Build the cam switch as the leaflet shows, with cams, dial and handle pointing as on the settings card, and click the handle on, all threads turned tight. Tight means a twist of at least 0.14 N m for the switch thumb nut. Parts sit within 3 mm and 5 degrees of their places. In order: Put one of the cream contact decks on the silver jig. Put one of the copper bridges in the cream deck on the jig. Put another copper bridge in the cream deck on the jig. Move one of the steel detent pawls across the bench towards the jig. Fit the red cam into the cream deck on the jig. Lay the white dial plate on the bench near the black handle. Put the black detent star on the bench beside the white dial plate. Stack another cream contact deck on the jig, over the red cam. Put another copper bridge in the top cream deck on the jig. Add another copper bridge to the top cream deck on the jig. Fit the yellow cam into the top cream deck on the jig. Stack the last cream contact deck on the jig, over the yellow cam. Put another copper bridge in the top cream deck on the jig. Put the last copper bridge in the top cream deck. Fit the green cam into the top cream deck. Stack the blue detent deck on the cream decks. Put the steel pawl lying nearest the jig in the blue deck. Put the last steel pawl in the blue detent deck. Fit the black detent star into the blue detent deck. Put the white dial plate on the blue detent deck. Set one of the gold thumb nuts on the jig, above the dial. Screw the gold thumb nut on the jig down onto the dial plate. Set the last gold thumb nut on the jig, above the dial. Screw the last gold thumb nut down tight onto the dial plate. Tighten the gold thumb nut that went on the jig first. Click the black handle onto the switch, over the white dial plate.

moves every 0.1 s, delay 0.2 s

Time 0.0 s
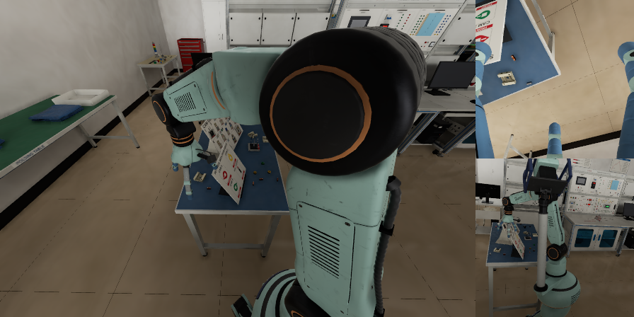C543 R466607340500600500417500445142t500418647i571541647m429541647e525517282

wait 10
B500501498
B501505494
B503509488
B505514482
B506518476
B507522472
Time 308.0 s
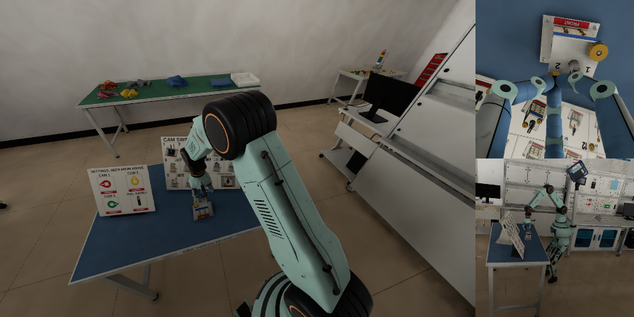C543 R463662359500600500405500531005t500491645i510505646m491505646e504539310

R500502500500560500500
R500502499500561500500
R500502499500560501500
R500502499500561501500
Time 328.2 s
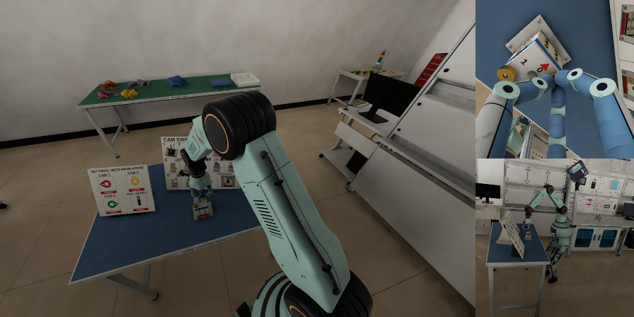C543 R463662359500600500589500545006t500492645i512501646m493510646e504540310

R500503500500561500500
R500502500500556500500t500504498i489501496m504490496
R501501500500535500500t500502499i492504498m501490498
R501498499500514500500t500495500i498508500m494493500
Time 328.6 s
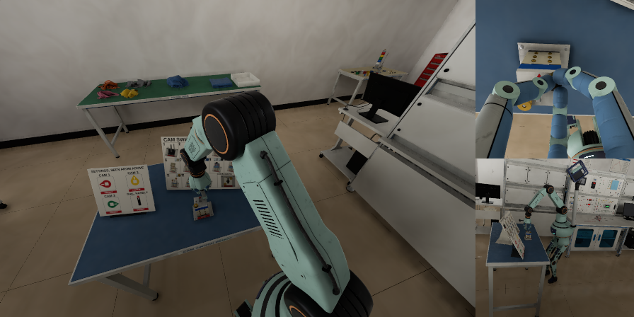C543 R463662359500600500588500452007t500492645i513497645m496513645e504540310

R501493499t500488502i505513502m487496502
R499488500t500488501i506510501m486498501
R499491500500501500500t500492501i506507501
Rm496502500
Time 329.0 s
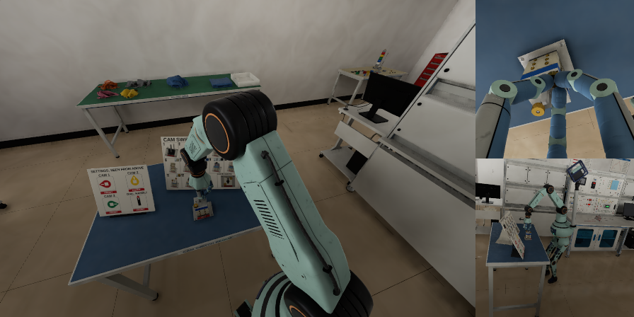C543 R463660359500600500582500442012t500485646i513506646m489508646e505538309

Ri501501500
hold
R500499500
R500493500
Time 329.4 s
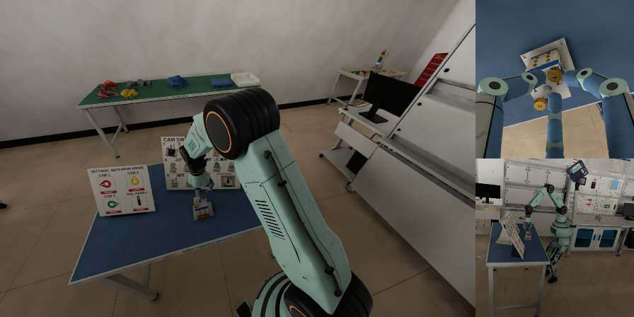C543 R463659359500600500581500442024t500480646i517510646m483510646e505538309

R500488500
R500491500
hold
R500500500
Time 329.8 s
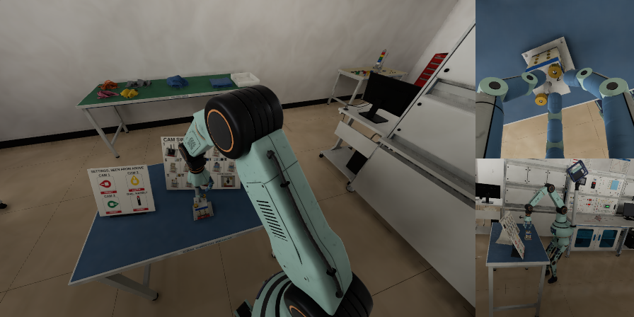C543 R463655359500600500581500442024t500480646i517510646m483510646e506536308

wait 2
Rt500491503i508504503m492504503
Rt500472506i525514506m475514506
Rt500456504i543525504m457524504
Rt500450498i546527498m454526498
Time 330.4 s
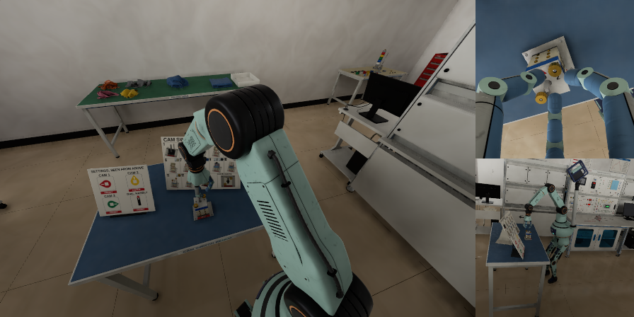C543 R463655359500600500581500442056t500463651i530517651m469518651e506536307

Rt500465495i533519494m467519494
Rt500478494
Rt500491497
hold
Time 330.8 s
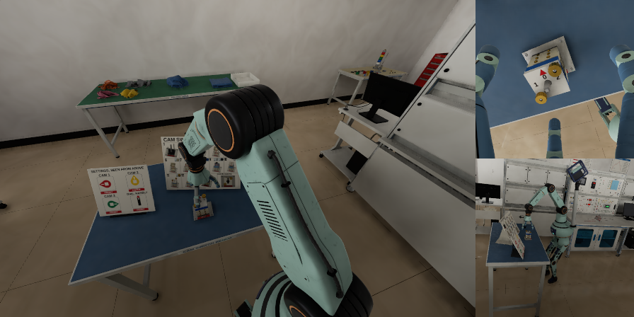C543 R463655359500600500581500442142t500419647i569540647m430540647e506536307

hold
Rt500501500
R500500500500499500500t500507500i494497500m505497500
R500501500500491500500t500513500i489494500m511494500
